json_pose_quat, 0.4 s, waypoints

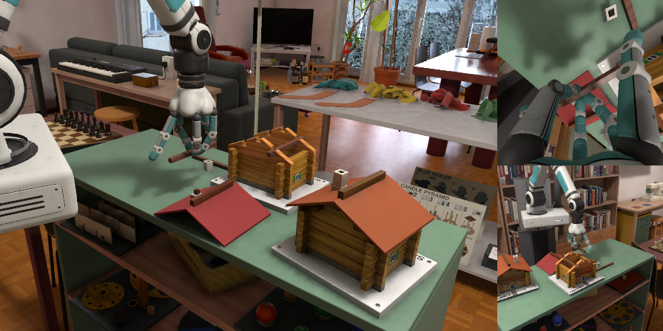R 471 169 112, 0 0 -100, 36 -93 0, 7, tips 0 -12 145, 96 -32 142, 6 10 146, -6 10 145, -97 -32 142. Base. Camera 87 -694 470, 49 78 -39, 85 -52 3
{"arm": {"position": [0.471, 0.169, 0.112], "rotation": [0.001, 0.983, 0.183, 0.002], "gripper": 0.007, "thumb": [0.000, -0.012, 0.145], "index": [0.096, -0.032, 0.142], "middle": [0.006, 0.010, 0.146], "ring": [-0.006, 0.010, 0.145], "little": [-0.097, -0.032, 0.142]}, "base": [0.000, 0.000, 0.000]}

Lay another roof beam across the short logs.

{"arm": {"position": [0.557, 0.158, 0.147], "rotation": [-0.002, 0.983, 0.183, 0.001], "gripper": 0.000, "thumb": [0.000, 0.006, 0.133], "index": [0.100, -0.033, 0.140], "middle": [-0.001, -0.005, 0.136], "ring": [0.001, -0.004, 0.136], "little": [-0.099, -0.032, 0.140]}, "base": [0.000, -0.001, 0.000]}
